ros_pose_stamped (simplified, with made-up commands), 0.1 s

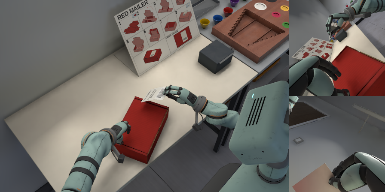R 498 -119 185, 91 28 -32, 28 17 94, 0, tips 13 35 103, 17 43 104, 3 41 105. L 505 97 124, 6 -20 -98, -30 93 -21, 30, tips 13 -18 104, 17 -61 105, 4 -61 105. Base. Camera 55 438 1116, 42 -42 -80, -72 -70 -1
right_pose: {position: {x: 0.4981, y: -0.1188, z: 0.1852}, orientation: {x: 0.457, y: 0.672, z: 0.454, w: 0.365}}
right_gripper: {position: 0.0000}
right_thumb: {thumb_x: 0.0131, thumb_y: 0.0347, thumb_z: 0.1033}
right_index: {index_x: 0.0174, index_y: 0.0430, index_z: 0.1043}
right_middle: {middle_x: 0.0033, middle_y: 0.0410, middle_z: 0.1053}
left_pose: {position: {x: 0.5055, y: 0.0967, z: 0.1238}, orientation: {x: -0.154, y: 0.982, z: -0.106, w: 0.015}}
left_gripper: {position: 0.0303}
left_thumb: {thumb_x: 0.0132, thumb_y: -0.0181, thumb_z: 0.1044}
left_index: {index_x: 0.0175, index_y: -0.0608, index_z: 0.1053}
left_middle: {middle_x: 0.0040, middle_y: -0.0612, middle_z: 0.1051}
base: {forward: 0.0000, left: 0.0000, turn_left: 0.000}

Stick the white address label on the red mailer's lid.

right_pose: {position: {x: 0.5027, y: -0.0684, z: 0.1822}, orientation: {x: 0.434, y: 0.686, z: 0.462, w: 0.357}}
right_thumb: {thumb_x: 0.0133, thumb_y: 0.0514, thumb_z: 0.0955}
right_index: {index_x: 0.0166, index_y: 0.0320, index_z: 0.0993}
right_middle: {middle_x: 0.0037, middle_y: 0.0339, middle_z: 0.1015}
left_pose: {position: {x: 0.5055, y: 0.0966, z: 0.1239}, orientation: {x: -0.154, y: 0.982, z: -0.106, w: 0.015}}
left_gripper: {position: 0.0301}
left_thumb: {thumb_x: 0.0128, thumb_y: -0.0176, thumb_z: 0.1046}
left_index: {index_x: 0.0175, index_y: -0.0612, index_z: 0.1053}
left_middle: {middle_x: 0.0040, middle_y: -0.0612, middle_z: 0.1050}
base: {forward: 0.0001, left: -0.0001, turn_left: 0.000}
